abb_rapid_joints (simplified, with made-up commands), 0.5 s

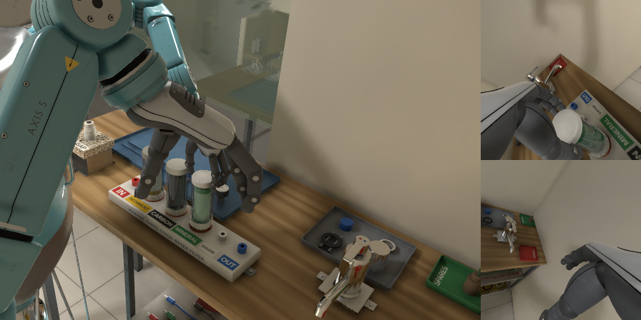R joints 101 57 -43 112 82 -115 47, 418 -302 465, 0 0 -100, 100 -1 0, 96, tips 15 -12 123, 21 106 124, 4 106 125. L joints 116 51 -124 127 62 -40 50, 427 145 177, 0 0 -100, -77 64 0, 61, tips 15 -9 125, 24 -84 126, 6 -85 125. Torso joints 371. Base. Camera 425 -706 771, 8 84 -53, 99 -3 10
T_ROB_R: MoveAbsJ [101.1,56.8,-42.9,112.4,81.7,-115.2,47.2], v10, fine, tool0;
T_ROB_R: g_MoveTo 96.0;
T_ROB_R: Set_thumb [15.0,-12.0,123.1];
T_ROB_R: Set_index [21.2,105.6,124.2];
T_ROB_R: Set_middle [4.0,106.3,125.3];
T_ROB_L: MoveAbsJ [116.3,51.2,-124.0,127.0,61.7,-39.8,49.6], v10, fine, tool0;
T_ROB_L: g_MoveTo 60.8;
T_ROB_L: Set_thumb [15.1,-8.9,124.5];
T_ROB_L: Set_index [24.0,-84.4,125.7];
T_ROB_L: Set_middle [6.1,-84.9,125.2];
Set_torso [371.5];
Set_base [0.0,0.0,0.0];

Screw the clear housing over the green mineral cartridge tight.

T_ROB_R: MoveAbsJ [100.5,56.8,-42.4,112.6,81.5,-115.3,47.2], v10, fine, tool0;
T_ROB_L: MoveAbsJ [104.0,35.8,-108.6,128.9,54.0,-90.3,116.6], v150, fine, tool0;
T_ROB_L: g_MoveTo 60.7;
T_ROB_L: Set_thumb [15.2,-8.6,124.5];
T_ROB_L: Set_index [23.6,-84.9,125.7];
T_ROB_L: Set_middle [6.2,-85.1,125.6];
Set_torso [373.6];
